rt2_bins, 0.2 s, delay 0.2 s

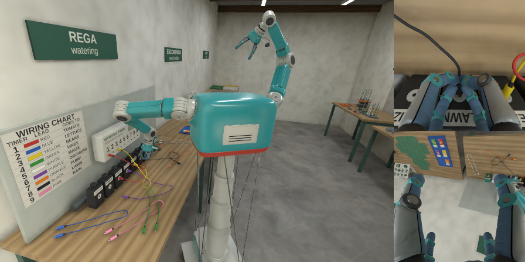R 287 -184 817, 57 28 -77, -26 95 15, 126, tips 0 -73 123, 72 0 123, 0 72 123, -72 0 123. L 339 464 68, 9 16 -98, -95 -27 -13, 8, tips 0 8 121, 8 0 121, 0 -14 124, -13 0 123. Base. Camera -937 465 777, 89 -26 -36, -26 -96 5

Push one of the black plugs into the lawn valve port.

0 128 128 128 128 128 128 0 128 128 128 128 128 128 128 128 128 128 128 128 130 132 128 128 128 128 255 128 125 125 124 128 124 128 132 123 132 128 124 128 128 128
